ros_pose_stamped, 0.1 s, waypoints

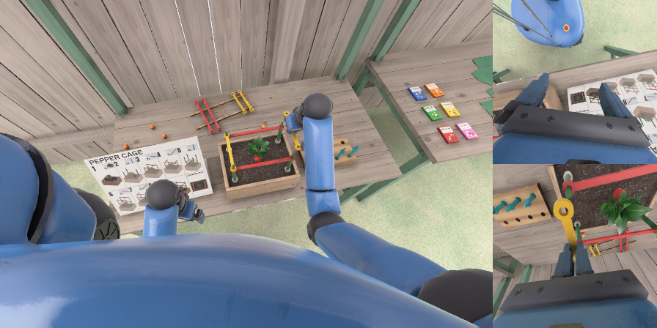R 577 -64 1004, 33 13 -93, -38 92 -1, 11. L 212 238 935, 0 0 -100, 0 100 0, 94. Base. Camera 91 13 1653, 43 9 -90, 19 -98 0
right_pose: {position: {x: 0.5770, y: -0.0641, z: 1.0039}, orientation: {x: -0.191, y: 0.965, z: 0.033, w: 0.178}}
right_gripper: {position: 0.0108}
left_pose: {position: {x: 0.2120, y: 0.2384, z: 0.9348}, orientation: {x: 0.000, y: -1.000, z: 0.000, w: 0.000}}
left_gripper: {position: 0.0940}
base: {forward: 0.0000, left: 0.0000, turn_left: 0.000}

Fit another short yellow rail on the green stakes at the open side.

right_pose: {position: {x: 0.5765, y: -0.0564, z: 0.9670}, orientation: {x: -0.197, y: 0.963, z: 0.039, w: 0.179}}
right_gripper: {position: 0.0000}
left_pose: {position: {x: 0.2121, y: 0.2377, z: 0.9350}, orientation: {x: 0.000, y: -1.000, z: 0.000, w: 0.000}}
